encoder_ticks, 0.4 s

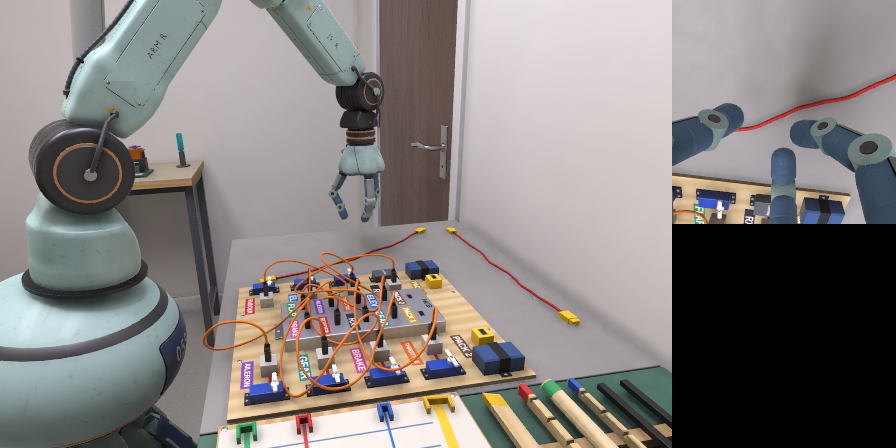R joints -27 25 103 -6 45 52, 425 221 89, 0 0 -100, 93 -36 0, 28, tips 0 -39 147, 12 7 147, -12 7 147. Torso joints 270. Base. Camera 227 -670 367, 15 94 -31, 99 -17 -4
1741,2337,3216,1985,2559,2636,28,0,-39,147,12,7,147,-12,7,147,270,0,0,2048

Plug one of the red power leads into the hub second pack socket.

1744,2208,3449,1976,2464,2377,28,0,-39,147,12,7,147,-12,7,146,270,0,0,2048
